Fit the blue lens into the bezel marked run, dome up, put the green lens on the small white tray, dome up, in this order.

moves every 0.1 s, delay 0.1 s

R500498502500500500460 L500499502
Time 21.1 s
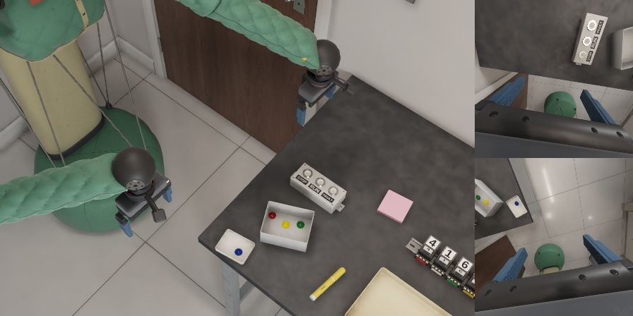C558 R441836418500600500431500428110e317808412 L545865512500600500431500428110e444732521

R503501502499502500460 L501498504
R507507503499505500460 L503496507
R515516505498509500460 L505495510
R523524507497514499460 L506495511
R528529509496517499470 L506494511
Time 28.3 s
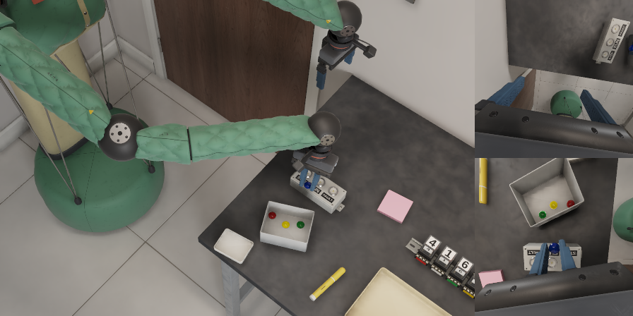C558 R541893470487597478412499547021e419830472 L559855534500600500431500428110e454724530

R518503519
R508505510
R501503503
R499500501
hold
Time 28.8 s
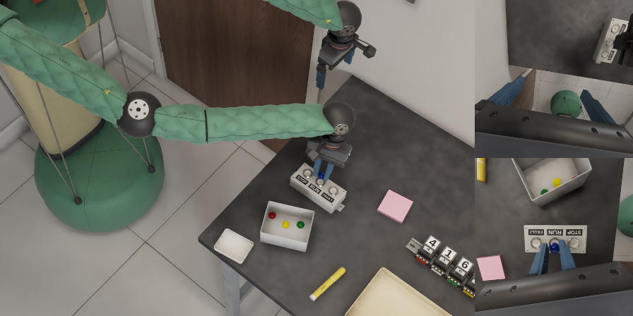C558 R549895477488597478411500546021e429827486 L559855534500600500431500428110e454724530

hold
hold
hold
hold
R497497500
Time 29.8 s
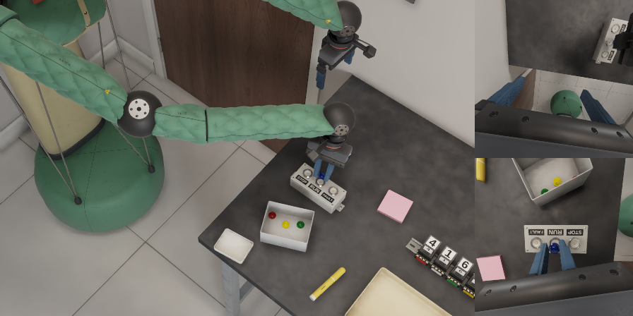C558 R550896476488597478411500546021e429827487 L559855534500600500431500428110e454724530

R497513500
R497512501
R497508500
R497504501
R497501501
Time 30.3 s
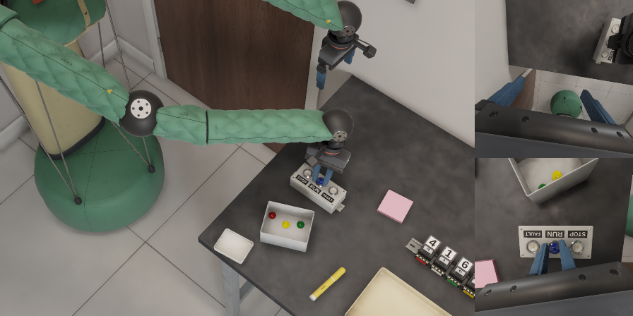C558 R549903476488597478411500547021e429829489 L559855534500600500431500428110e454724530

hold
hold
hold
R498498500500500500510
R498498500500500500506
hold
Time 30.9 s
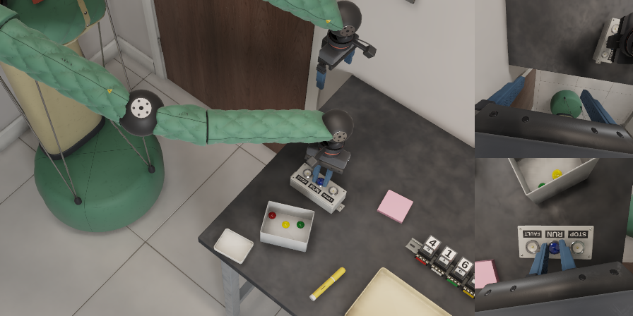C558 R549903476488597478411500546029e430830489 L559855534500600500431500428110e454724530

hold
R497498500
hold
R498497502
R500494506
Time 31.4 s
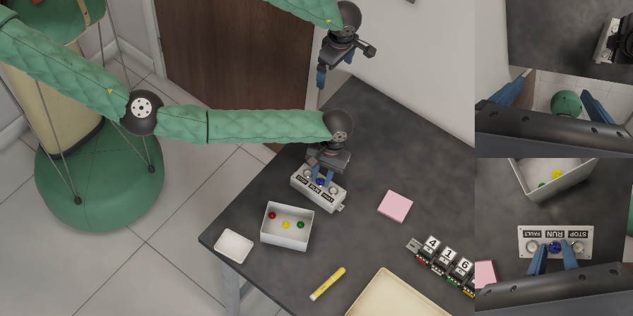C558 R549903476488597478411500546027e430830490 L559855534500600500431500428110e454724530

R500492507
hold
R497497501
hold
hold
R497498500500500500473
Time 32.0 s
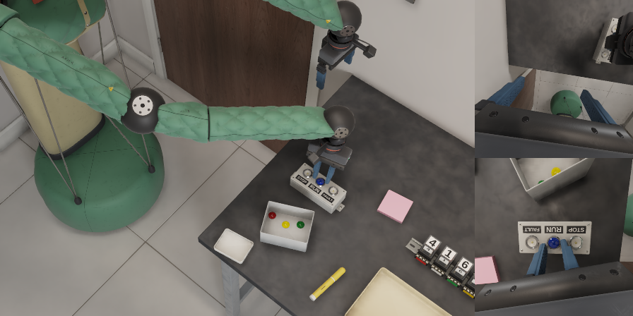C558 R550902478488597478411500546027e430829491 L559855534500600500431500428110e454724530

hold
hold
hold
hold
R497500501
R497502501
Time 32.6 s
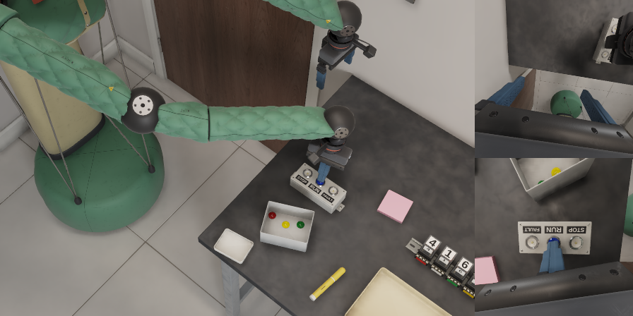C558 R550902478488597477411499546000e430829491 L559855534500600500431500428110e454724530

R497502501
R497500500
hold
hold
R497492500500500499526
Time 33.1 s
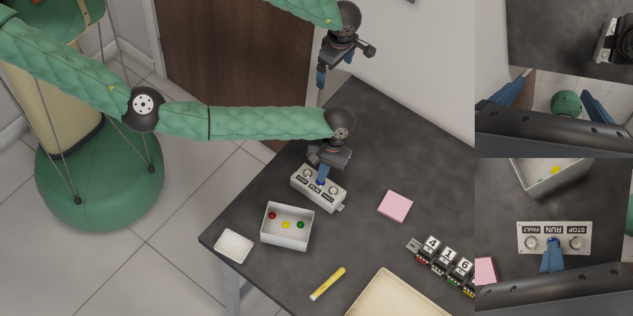C558 R550903478488597477411500546000e431829491 L559855534500600500431500428110e454724530

R497483498501501499500
R492475488504505497500e498497492
R485473478506509495500
R476482464507510495500
R473492457507510496500
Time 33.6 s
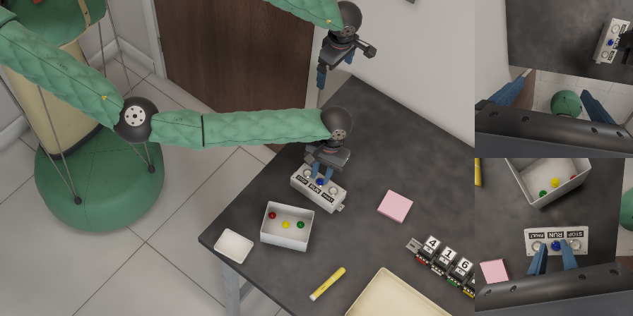C558 R548895473490598482415501552026e425829481 L559855534500600500431500428110e454724530

R472499454507510496500 L499498500
R473499455507509495500
R474501457506509496500
R477503462506508496500e482511484
R485506476505506497500
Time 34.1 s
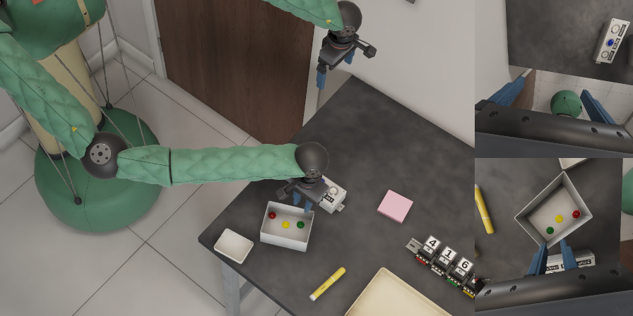C558 R533894450497600495425501566026e408834460 L559855534500600500431500428110e454724530

R491508488503504498500 L498498501
R497505498501502499500
hold
hold
R499498501
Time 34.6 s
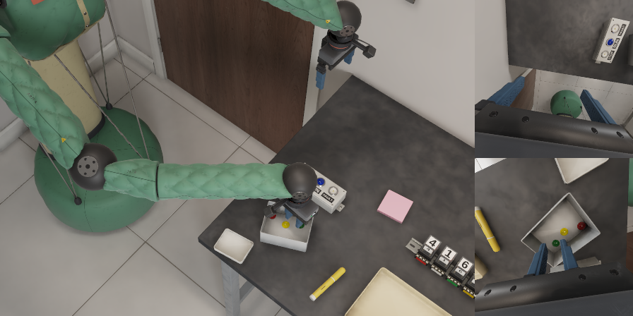C558 R529897443500600500430500571026e402838456 L559854534500600500431500428110e454724530

L499498500
hold
hold
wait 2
R500501502
R501506504
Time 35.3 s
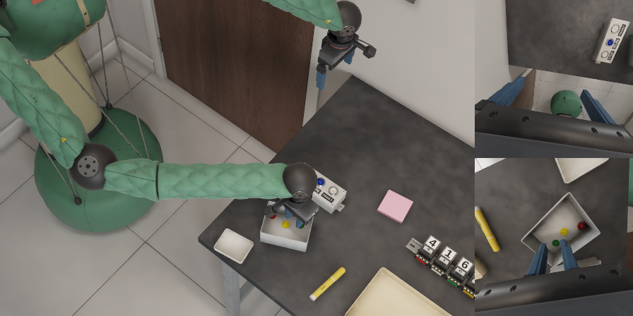C558 R529897444500600500430500571026e402838456 L559854534500600500431500428110e454724530

R504514507
R506520509 L499499501e510509500
R505522508
R503521506 L499498501
R503517505
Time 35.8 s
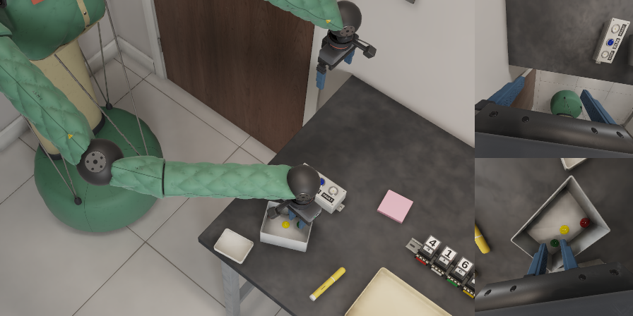C558 R532906447500600500430500571026e405840461 L559855534500600500431500428110e455724531

R504514504
R502509503
R499506502
R498503500
R499501500
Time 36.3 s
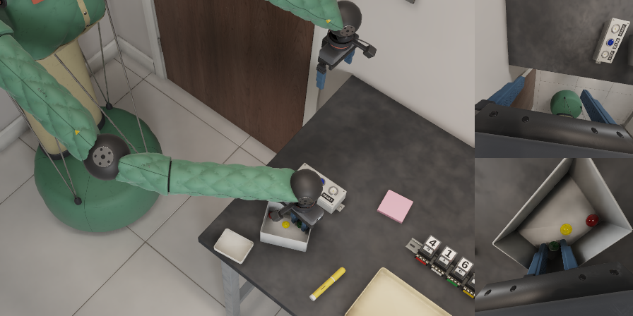C558 R534913448500600500430500571026e408842465 L559855534500600500431500428110e454724531

hold
hold
R498498500500501500491
hold
hold
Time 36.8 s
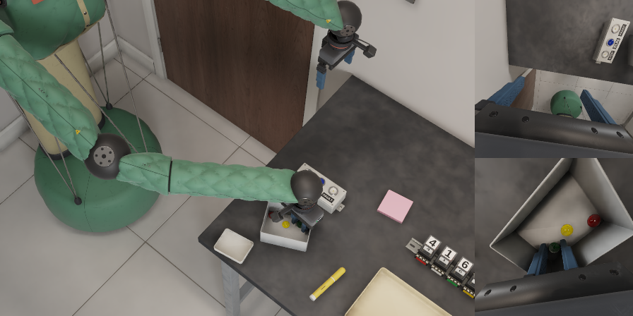C558 R534914448500600500430500572026e409842466 L559855534500600500431500428110e455724531

hold
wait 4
R497497500
hold
hold
hold
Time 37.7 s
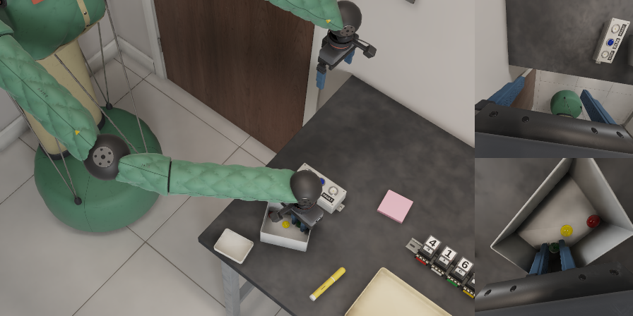C558 R534914448500600500430500572021e408842465 L559855534500600500431500428110e455724531

R498490500
R496480499
R495467498
R493458498e502488495
R488454496e497489491
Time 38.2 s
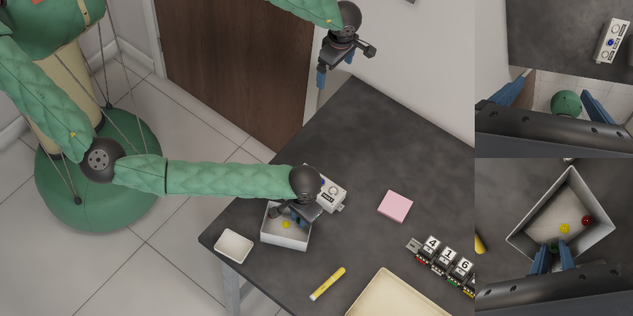C558 R533905447500600499430501572021e406840462 L559855534500600500431500428110e455724531

R480457493501500500500
R469473489
R457489484
R450498481
R450499482
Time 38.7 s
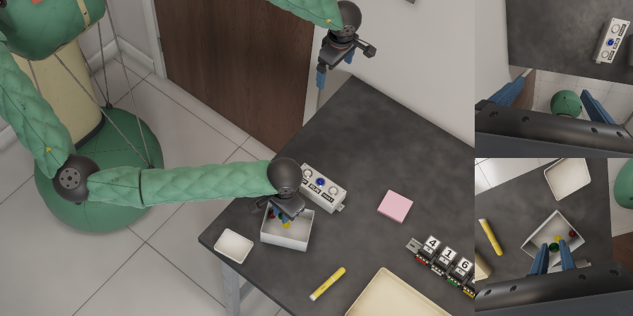C558 R518890442501600500430501572021e392839448 L559855534500600500431500428110e455724531

R450500483e461513479
R450501483e461513481
R453506484e464511484
R459512485e468511489
R473526491
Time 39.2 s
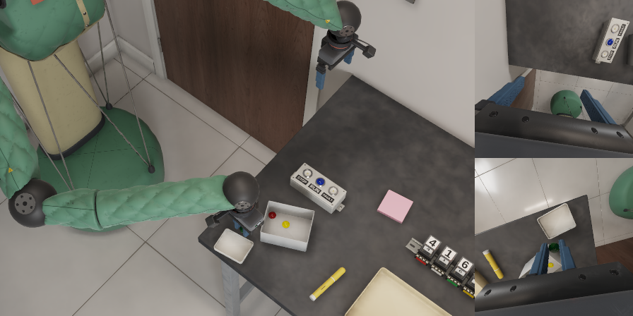C558 R492892434501600500430500572021e367844435 L558854534500600500431500428110e455724531

R488536497
R497540501
R500535501
R499525501 L500499502
R499514501
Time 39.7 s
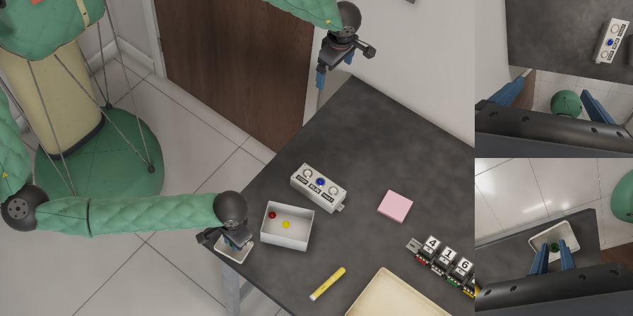C558 R487911432500600501430499572021e360852436 L559855534500600500431500428110e455724531

R499506501
R499504501
R500502501
L500499501
hold
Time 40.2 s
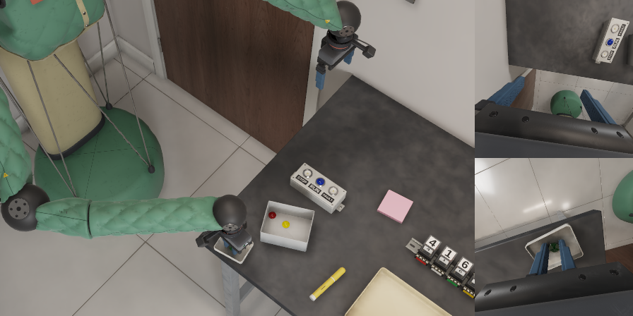C558 R487914432500600500430500572021e360853436 L558854534500600500431500428110e455724531

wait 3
R500498502
hold
hold
L500499502
R500498502
hold
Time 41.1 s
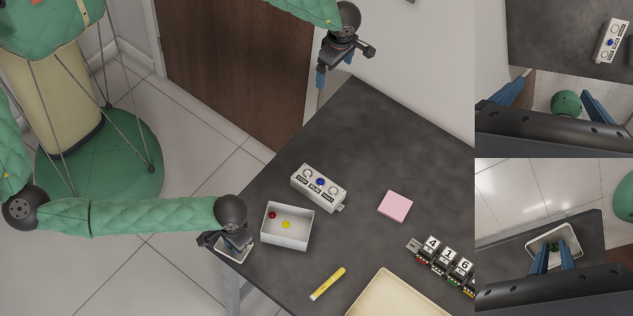C558 R487914432500600500430500572021e360853437 L558854534500600500431500428110e455724531

R500498501500500500510
R500498501500500500509
hold
hold
R499494501
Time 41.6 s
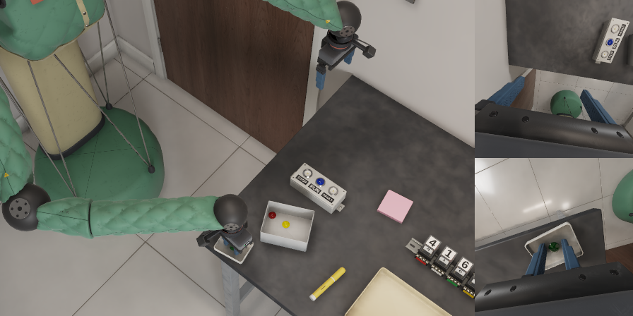C558 R487914432500600501430500572030e360853437 L558854534500600500431500428110e455724531

R499487501
R500475501500500500530
R500462501
R500454501e508486496
R500451502e509486497
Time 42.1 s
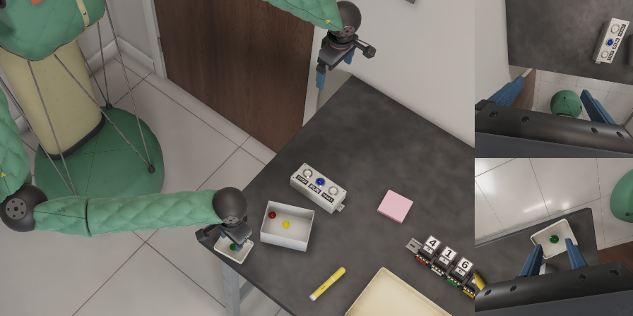C558 R487902432500600500430500572055e360850434 L558854534500600500431500428110e455724531

R500458502e510487498
R500471501e510490500
R500484501
hold
R500497502
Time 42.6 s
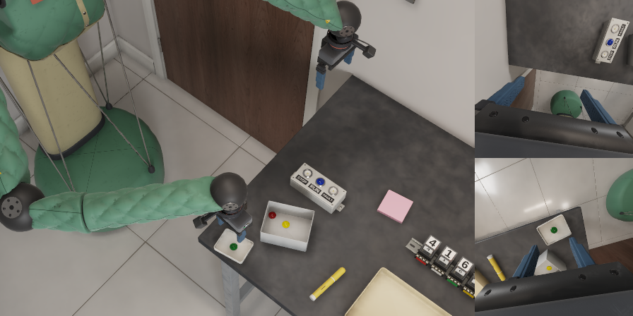C558 R487887432500600501430500572060e361844432 L558854534500600500431500428110e455724531

hold
hold
hold
hold
hold
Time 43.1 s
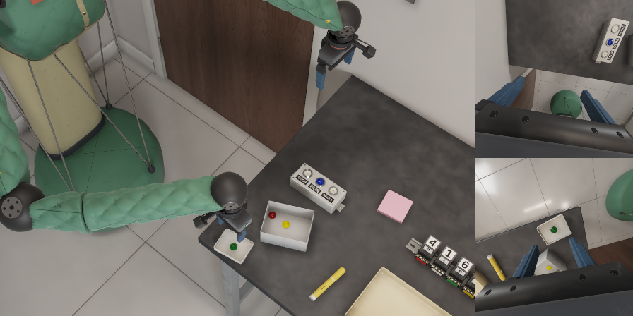C558 R487887432500600501430500572060e361843432 L558854534500600500431500428110e455724531

hold
hold
hold
hold
hold
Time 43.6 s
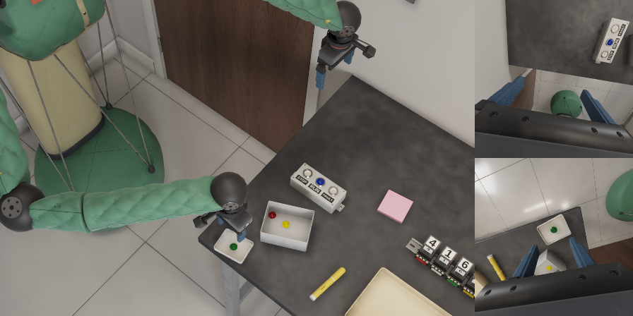C558 R487887432500600501430500572060e361843432 L558854534500600500431500428110e455724531

done
